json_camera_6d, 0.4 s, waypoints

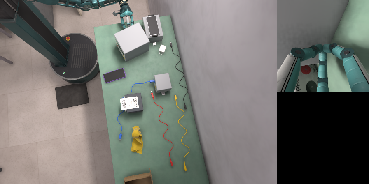R -66 -452 1312, 18 91 38, -12 -36 93, 0, tips 0 -8 152, 7 4 153, -7 4 153. Base. Camera 1253, 0 -19 -98
{"arm": {"position": [-0.066, -0.452, 1.312], "rotation": [-0.976, 0.213, -0.039, -0.116, -0.360, 0.926], "gripper": 0.000, "thumb": [0.000, -0.008, 0.152], "index": [0.007, 0.004, 0.153], "middle": [-0.007, 0.004, 0.153]}, "base": [0.000, 0.000, 0.000]}

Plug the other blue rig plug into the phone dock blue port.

{"arm": {"position": [-0.061, -0.431, 1.311], "rotation": [-0.976, 0.214, -0.038, -0.116, -0.363, 0.925], "gripper": 0.000, "thumb": [0.000, -0.005, 0.151], "index": [0.003, 0.002, 0.150], "middle": [-0.003, 0.002, 0.150]}, "base": [0.000, 0.000, 0.000]}
